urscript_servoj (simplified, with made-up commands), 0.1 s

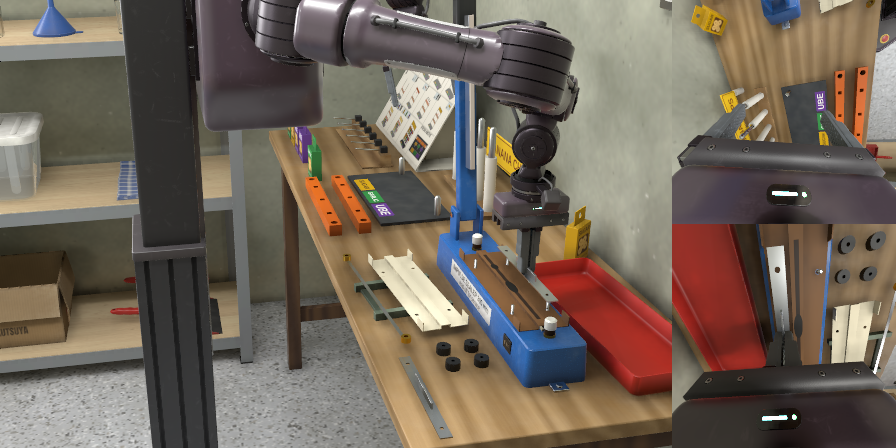R joints 82 35 -106 96 -70 -9 61, 455 -140 106, 0 0 -100, -100 0 0, 2. L joints 134 79 -131 127 -74 4 -150, 412 304 280, 19 -11 -98, -94 27 -22, 110. Torso joints 789. Base. Camera -105 -1372 726, 18 91 -38, 98 -20 -1
right: servoj([1.4284, 0.6048, -1.8427, 1.6754, -1.2251, -0.1568, 1.0597])
right: rq_move(250)
left: servoj([2.3370, 1.3732, -2.2936, 2.2081, -1.2985, 0.0641, -2.6154])
left: rq_move(0)
set_torso([0.789])
set_base([0.000, 0.000, 0.0000])

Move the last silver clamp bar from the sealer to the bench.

right: servoj([1.4334, 0.7325, -1.8573, 1.8205, -1.2209, -0.1926, 1.0688])
right: rq_move(255)
left: servoj([2.3373, 1.3728, -2.2932, 2.2107, -1.2988, 0.0633, -2.6126])
set_base([0.000, 0.000, 0.0001])
